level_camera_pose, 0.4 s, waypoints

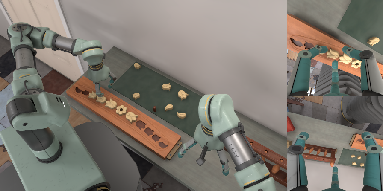R 136 882 410, 0 100 0, -58 0 82, 142, tips 0 -82 147, 71 41 147, -71 41 147. L -254 1057 811, 0 100 0, 93 0 36, 45, tips 0 30 146, 27 -15 146, -26 -15 146. Base. Camera 1134, -6 81 58, 100 7 0
R534720353500600500442500582142t500500500i500500500m500500500 L436764453500600500593500536045t500500500i500500500m500500500 B500500500

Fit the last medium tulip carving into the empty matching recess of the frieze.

R534721352 L479763452500600500562500579045
